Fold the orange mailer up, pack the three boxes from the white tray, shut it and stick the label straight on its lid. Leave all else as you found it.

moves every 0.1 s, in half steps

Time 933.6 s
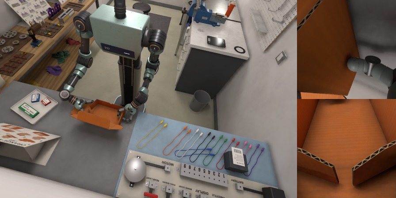C555 R422759390585547476473500404126t500411637i512582640m488582642e397712476 L476757375440569459578538451010t500510624i512483628m488483629e530709475

Rm500501499 L498536506
Ri500502499 L498538506
Lt500500501m500501500
L501500498500500500500i500506499m500501500
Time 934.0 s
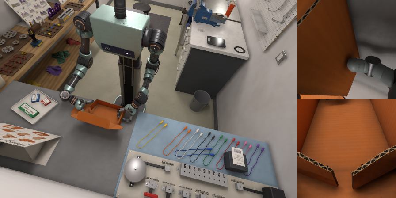C555 R423759390585547477474500404126t500409634i512587638m488584640e398712476 L476758375440568459578539451014t500510623i512477630m488480631e530709475

Li500507498
Li500507498
Rt500501501
Ri500498501 L502502504i500505499
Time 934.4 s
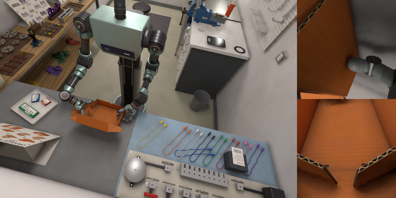C555 R423759389585547477474500404126t500408634i512588637m488584640e398712476 L476757374440569460578539452013t500511624i512481629m488481631e530709475

Rt500498499i500502499m500501500
R502500501500500500500t500501501i500499501m500499501 Lt500498499
Rt500504502i500497502m500496502 L502504501496502502500t500501500i500501499m500497500
Rt500504502 L498504499489510505500
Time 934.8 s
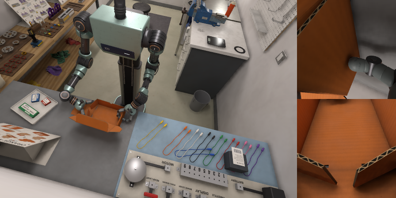C555 R423760389585547477473500404126t500408634i512589637m488585640e398712476 L475757374440569459578540452013t500511624i512482629m488481631e530709475

Rt500503502 L495502497485516507500i500500499
Rt500501501i500498501m500498501 L498492499498514503500m500499500
L502480501516508499500t500499500
L503468502524504497500
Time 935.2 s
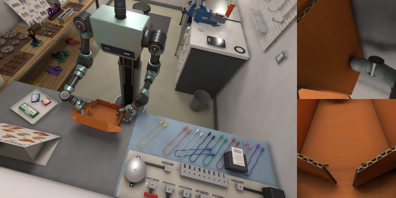C555 R423760389585547476473500404126t500408634i512588637m488584640e398712476 L475755374436568465574541446018t500514625i512479629m488478631e533710471

Ri500499501m500499501 L504464505528502495500t500498499i500502498
Rt500501501i500500501m500500501 L504464505531502494500
Rm500501500 L504466505533498494500t500498499
L504466508540482498500
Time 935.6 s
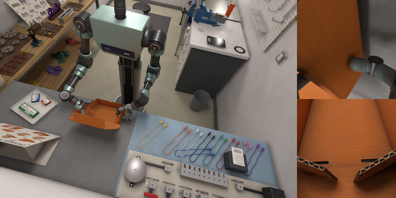C555 R423760389585547477474500404126t500408634i512588638m488584641e398712476 L475749375439577480575549456017t500513624i512479629m488478631e532712463

Rt500501501i500498501m500498501 L504466515551464504500
L504466519557454505500
L502468521557452505500
L500476524556452507500
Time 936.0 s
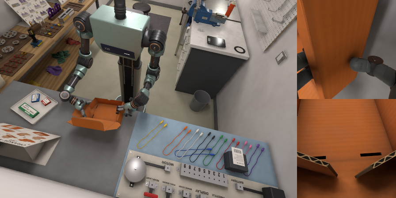C555 R423760389585547477474500404126t500408635i512587638m488583641e398712476 L476742378441580492581559499018t500513624i512480628m488476632e531713458

Rm500499500 L498484528556452507500t500498499m500503499
L497490532556452507500
L498492535557452505500i500501500m500506497
L498494535557452505500m500509496
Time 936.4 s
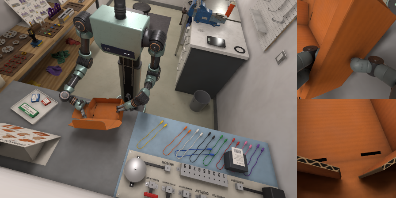C555 R423759389585547477474500403126t500407634i512587638m488584641e397712476 L476740384439579502573554542020t500513623i512480629m488473634e533713457

L496496534556450507500t500504506i500500501m500497500
L491504535558448508500t500500505i500504499m500501499
L488512535558448508500t500495502i500508497m500506497
L482520536558446508500t500490498i500509496m500512495
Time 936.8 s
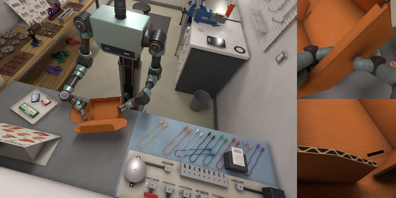C555 R423759389585547477474500403126t500407634i512588638m488586640e397712476 L474741392434574513548528583025t500517626i512481630m488468634e535713459

Ri500499500 L476528535554450506500t500490497
Rt500501501 L465544527535464505500i500506497
Ri500501500 L454554514517480504500i500504497m500512496
L459544503
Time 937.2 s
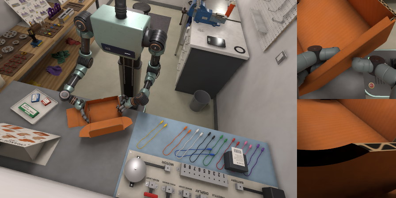C555 R423759389585548477474498403126t500408635i512589637m488590637e397712475 L469747399428568516529509595021t500515623i512485628m488469633e530712466

Rt500501500i500501499m500500499 Lt500493501i500504497
hold
Rm500500499 L497514493507492500500
Rm500499500 L498516492
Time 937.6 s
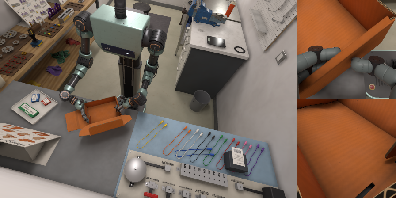C555 R423759389585547476474498403126t500409635i512591635m488592635e398712476 L467749400429569515529509595019t500514623i512486628m488471632e527711467

L498518492
Ri500498501m500497501
Rm500496502
hold
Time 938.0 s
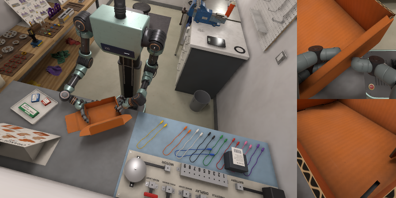C555 R423759389585547476474498403126t500409635i512590635m488592634e398712476 L466750399429569516529508595018t500514624i512486628m488472632e527712467

Ri500498501m500496502
Ri500498502m500496503 L500514493503494502500t500495500i500502499m500506499
Rm500495503 L501516491488502504500t500498500i500501500m500502500
L504520488471512504500t500501500i500499500m500499500
Rm500495503 L504516488462516506500t500502501i500498500m500497500
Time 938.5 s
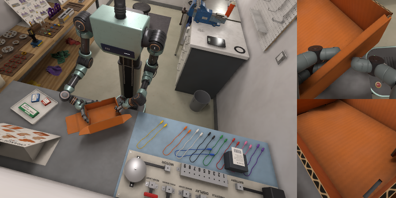C555 R423759389585547476474499403126t500409635i512590636m488590636e398712476 L466751399429569513532515593019t500514624i512485629m488472632e527711468

R498498503 L504510488461518507500t500504501i500497499m500496499
R481486516 L504506488459520506500
R460474530 L504504488458520505500t500502501i500499499m500498500
R437454532m500501500 L504504488458520505500t500501501
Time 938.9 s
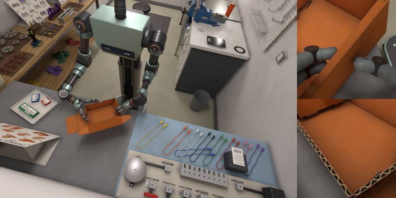C555 R419757392585547477474500404126t500409635i512589637m488587638e394711479 L467753395427569502545544578027t500518624i512481629m488468632e529710471

R427444528i500500499m500503498 L504506488458520505500i500501499
R430446520i500501499 L504506488459520503500m500502500
R440454517m500502499 L504506488462520503500t500500499m500504500
R445458516 L503504492476514503500t500499499i500503498m500506500
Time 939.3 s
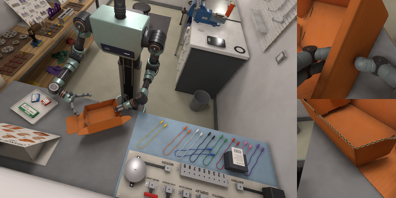C555 R405747397585547477474500404126t500409635i512589636m488589636e380706484 L467754392425566494553565555028t500519625i512479629m488468632e531710472

R448460515 Li500504498
R469474510 Li500505498
Li500506498
R502498501 Lt500499500
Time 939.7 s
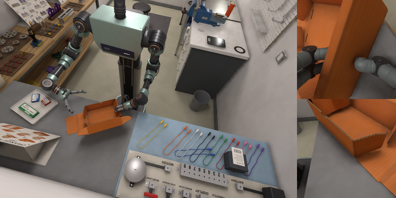C555 R398742399585547477474500404126t500409635i512590636m488590636e373702487 L467754392425565493554568550026t500519624i512479629m488473632e532710472

Li500506498
Lt500499500i500506498
Li500507498
R504498501
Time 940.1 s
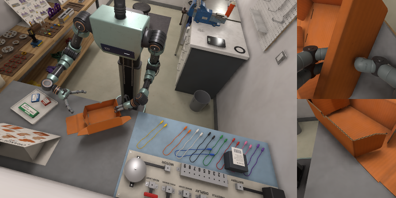C555 R398742399585547477474500404126t500409635i512590636m488590636e373702487 L467754392425565493554568551025t500519624i512480629m488473632e532710472

Li500507497
R504500501
Lt500498500i500507497
hold
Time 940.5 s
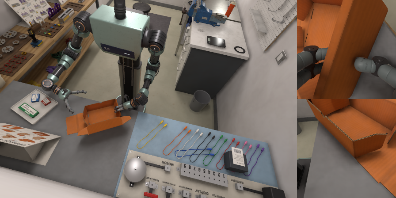C555 R398742398585547477474500404126t500409635i512590636m488590636e374703487 L467754392425565493554567551025t500519624i512481629m488473632e532710472

hold
Rt500500501i500500501m500499501
Rt500504503i500496503m500496503 Li500508496
Rt500510507i500490507m500490507
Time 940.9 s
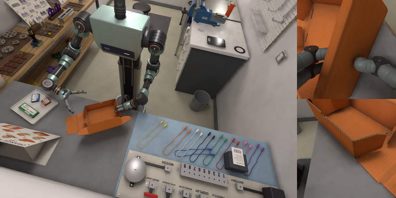C555 R398742398585547477474500404126t500411637i512588638m488588638e374703486 L467754392425565493554567551024t500519624i512481629m488473632e532710472

Rt500514509i500486509m500486509
Rt500513508i500487508m500487508
Rt500508505
Rm500496502 Lt500498501i500508496
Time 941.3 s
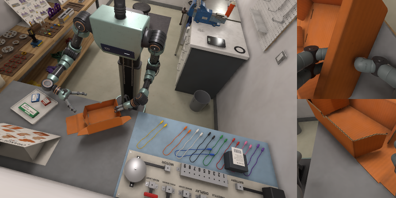C555 R398742398585547477474500404126t500424645i512575646m488575646e374703486 L467754392425565493554567551024t500519624i512481628m488473632e532710472

hold
hold
Rt500508500i500491500m500491500 Lt500504505i500500501m500507498
Rt500512500i500488500m500488500 Lt500505505i500499502
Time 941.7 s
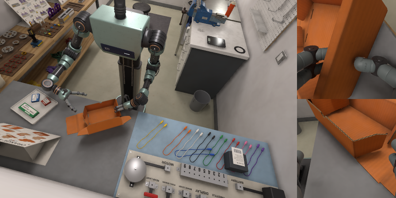C555 R398742398585547477474500404123t500429646i512569647m488569647e374703486 L467754392425565493554567551024t500519625i512480629m488476632e532710472

Ri500489500m500488500 Li500498502
Rt500508499i500490499m500489499 Lt500502502i500500501m500501499
Rt500506500i500489500m500489500 Lt500497500i500502499m500502499
Rt500506500i500489500m500489500 Lt500495498i500504498m500503498
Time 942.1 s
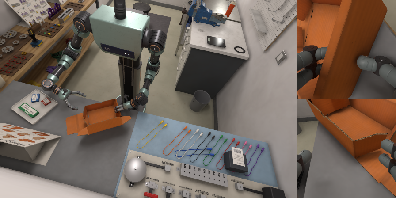C555 R398742398585547477474500404098t500440646i512555647m488555647e374703486 L467754392425565493554567550027t500522628i512479631m488476631e532710472

Rt500506500i500488500m500488500 Lt500494498m500504498
Rt500507500i500489498m500488497
Rt500508500i500489494m500488493 Lm500504499
Rt500508500i500488488m500487487 Li500504499
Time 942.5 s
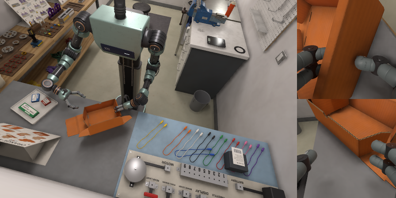C555 R398742398585547477474500404078t500447646i512543645m488542644e374703486 L467754392425565493554567551024t500520627i512480630m488477631e532710472

Rt500509499i500488486m500488487
Rt500509495i500489489m500490490
Rt500509491i500497494m500497495
Rt500510488i500497498m500498498
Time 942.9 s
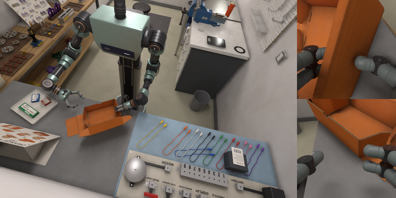C555 R398742398585547477474500404054t500458642i512530631m488529631e374703486 L467754392425565493554567551024t500519627i512480631m488477631e532710472

Rt500512488
Rt500509494i500499500
Rt500501503i500497499m500497499
Rt500496503i500499500m500499500 Lt500496498
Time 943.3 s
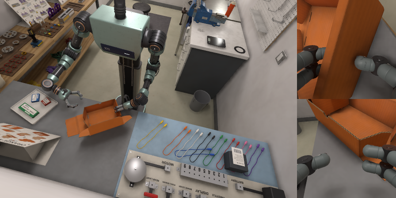C555 R398742398585547477474500404043t500468634i512528630m488528630e374703486 L467754392425565493554567551024t500519627i512480631m488477631e532710472

Rt500500497
Rt500503495
hold
Rt500499499i500499500m500499500
Rt500502499i500500501m500500501
Ri500500501
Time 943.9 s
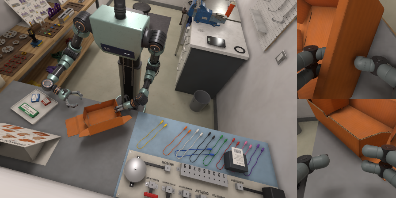C555 R398742398585547477474500404041t500469630i512528631m488527631e374703486 L467754392425565493554567551023t500519627i512480631m488477631e532710472

Ri500501500m500501500
Rt500501500
Ri500500499 L505500496499506502500
L512500486499518502500
L516500477500526500500
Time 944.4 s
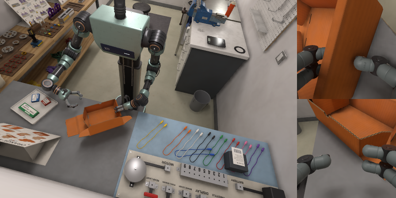C555 R398742399585547477474500404040t500471629i512528631m488528630e374703486 L468754391424565497556568548023t500518626i512480631m488477631e534711469

L518500474500530500500
L515500474500530500500
L514500476500530500500t500497499i500505498m500503500
L511498476500530500500
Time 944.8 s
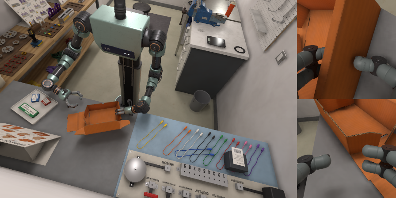C555 R398742398585547477474500404040t500471630i512528630m488528630e374703486 L471755386425565511564567537022t500518626i512480631m488478631e537713454

L513498475499530502500
L511500474499530502500
L510500475500530500500
L509500477500530500500
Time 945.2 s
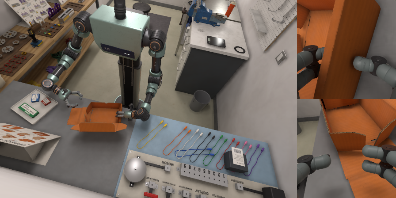C555 R398742398585547477474500404040t500471630i512528630m488528630e374703487 L473754380430565529571568520021t500517626i512480631m488478631e535713440

L507498476500530500500
L507498476500530500500
L505500475500530500500
L504498481499524502500
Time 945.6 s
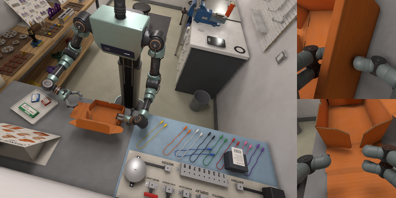C555 R398742398585547477474500404040t500471630i512528630m488528630e374703487 L475754375438565543574567505021t500517626i512480631m488478631e531711427

L501498491499512502500
L502498501500504500500
hold
hold
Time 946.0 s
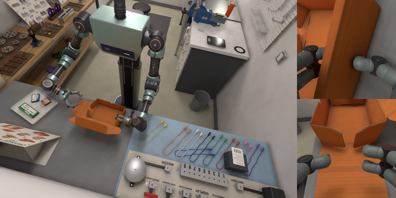C555 R398742398585547477474500404040t500471630i512528630m488528630e374703487 L475754374440565546574567500021t500517626i512480631m488478632e529710424

hold
R502498501
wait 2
Lt500498500i500503499m500501500
Lt500499500i500501500m500501500
Lt500502500i500498500m500498500
Lt500503500i500497500m500497500
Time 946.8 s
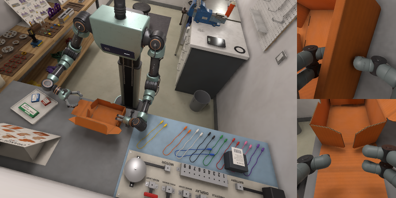C555 R398742398585547477474500404040t500471630i512528630m488528630e374703487 L475754374440565546574567500022t500518626i512479631m488478632e529710424

Lt500505501i500496500m500496500
Lt500509502i500492499m500493499
Lt500513503i500489499m500490499
Li500492499
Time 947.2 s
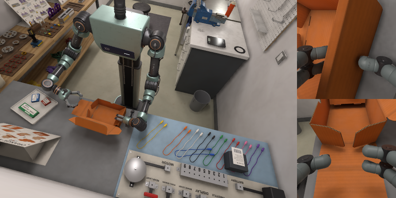C555 R398742398585547477474500404040t500471630i512528630m488528630e374703487 L475754374440565546574567500035t500524627i512473631m488471632e529710424

Li500496500m500494499
hold
Li500501500m500500499
hold
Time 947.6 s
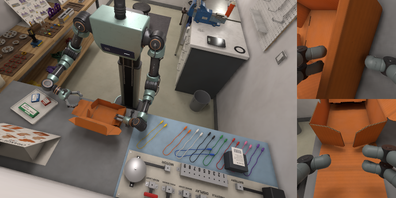C555 R398742398585547477474500404040t500471630i512528630m488528630e374703487 L475754374440565546574568500051t500533629i512467631m488463631e529710424

L503498499m500503499
L503494499
L502492501m500504500
L501490503m500504500
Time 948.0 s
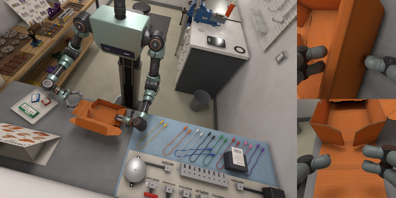C555 R398742398585547477474500404040t500471630i512528630m488528630e374703487 L475754374440565546574567500050t500533629i512468631m488465630e529710424

Lm500504500
hold
Lm500503500
hold
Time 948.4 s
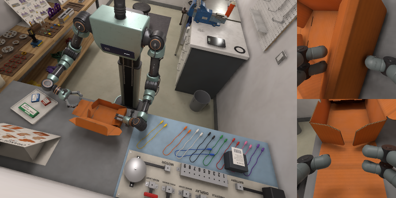C555 R398742398585547477474500404040t500471630i512528630m488528630e374703487 L475753374440565546574567500049t500533629i512468631m488467631e529710424

hold
Rt500497502i500503502m500503502 Lm500502501
Rt500482508i500520510m500520510
Rt500456508i500548510m500548510
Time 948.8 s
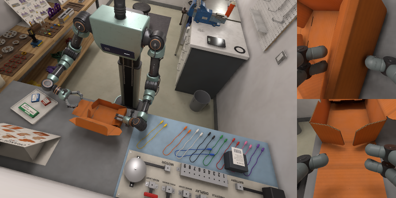C555 R398742398585547477474500404048t500467632i512532634m488532634e374703487 L475753374440565546574568500048t500533629i512468631m488468631e529710424

Rt500440499i500564499m500564499 Lm500502500
Rt500447490i500556488m500556488
hold
Rt500486493
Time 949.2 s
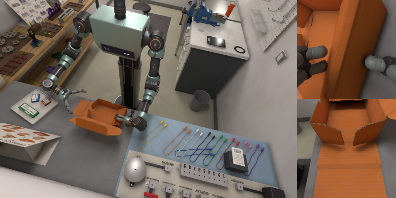C555 R398742398585547477474500404126t500404629i512599631m488600630e374703487 L475753374440565546574568500048t500533629i512468631m488468632e529710424

Rt500492495
hold
R516506499500502500500
R540522491 Lm500501499
R561532486500504500500t500509508i500494504m500490506
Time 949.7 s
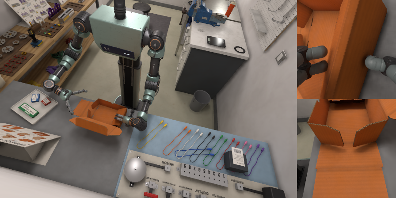C555 R401744398585547476473500404126t500398626i512600630m488601630e377704486 L475753374440565546574567500048t500533629i512468631m488468631e529710424

R567536483t500512510i500494503m500488507
R573542482i500494503m500494503
R578552478t500505504i500495503m500495503
R574550481t500499500i500499501m500499501 L502498501
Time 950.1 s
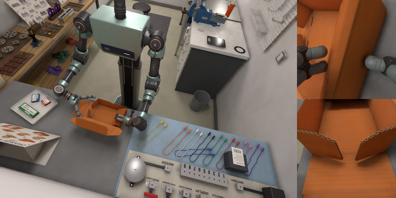C555 R416753393585547475472500404126t500409635i512593634m488592635e390710482 L475753374440565546574567500048t500533629i512468631m488468631e529710424

R567542483t500504503i500495503m500494504
R548524490t500501501i500497502m500498501 Lm500501500
R522508496t500506503i500496502m500496502
R507502500t500501500i500497502m500501499 L499502504488500499500t500500502i500505500
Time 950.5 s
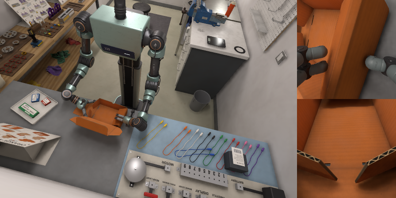C555 R426759391585547475472500404126t500409635i512592634m488588637e399712479 L475753374440565546574567500049t500534629i512468631m488468631e530710424

Rt500502501i500499500 L498506506470498498500
Rt500505503i500496502m500498501 L499510509455496495500t500500501i500505500
R501498503t500512507i500492505m500493504 L499512512449496489500i500505500m500499500
Rt500519509i500487507m500487506 L500512510456496482500t500497499i500502499m500502499
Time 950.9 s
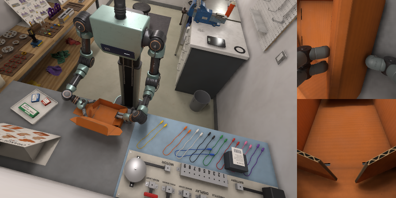C555 R426759391585547475472500404126t500410636i512592635m488586638e400713479 L475755375442578526577562484047t500534630i512472631m488468631e530713436

Rt500519509i500486508m500488506 L501510506473498479500t500495499i500503499m500503499
Rt500515507i500490506m500490505 L502512501487500477500i500503499m500504499
R501500498500502500500t500509504i500496502 L501516498491500474500t500496498
Rt500505503i500499500m500496502 L501514498493500478500t500495498i500505499m500505499
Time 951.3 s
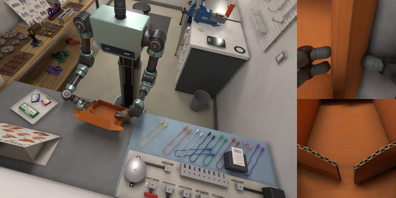C555 R426759391585547475472500404126t500416639i512586638m488584639e400712479 L476758375454588514584548477041t500530629i512474630m488471630e522713443

Rt500502501i500501499m500498501 L503510502i500506499
Rt500501501i500503498m500499500 L506506502t500495499m500504499
Rt500499500i500504498m500501500 L507506500t500495499i500505499m500504499
Rm500499501 L506504499t500495499i500505499m500504499
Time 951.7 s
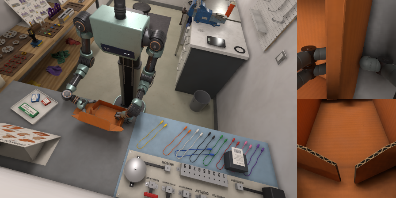C555 R426759391585547475471500404126t500414638i512589636m488585639e400713479 L476760375460591512588541476031t500525627i512478629m488476629e520713444

Ri500501500 L504502501t500495500i500506499m500504500
Rm500499501 L504500501501500506500t500495500i500506499m500504500
Rt500501500 L503498502506500516500t500495499i500506499m500505500
Rm500499500 L502496501509500526500t500494498i500507498m500505499
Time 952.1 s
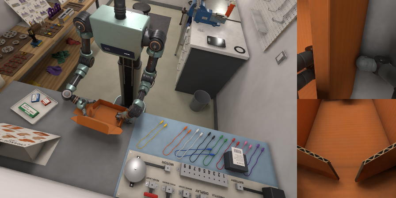C555 R426759391585547475471500404126t500412637i512591635m488586639e400713479 L477760374457589514586545476023t500521627i512483629m488480629e523714443

Rm500500499 L502494501509500533500t500493498i500507498m500505499
Rt500501501 L502494501508500535500t500493499i500507498m500505499
Rt500502502i500497502m500499501 L501494503509500536500t500493499i500507498m500505499
Rt500506504i500495503m500496503 L499494502510500528500t500493499i500507498m500506499
